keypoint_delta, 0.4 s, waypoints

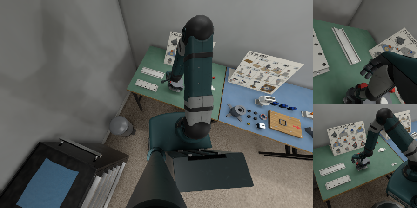R 104 798 540, 0 100 -1, -10 1 100, 35, tips 13 19 125, 21 68 125, 4 69 125. Base. Camera 927, 0 93 36, 100 0 0

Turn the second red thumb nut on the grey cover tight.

R511500472498501507501500496t503506499i500501500m500500500 B500500500
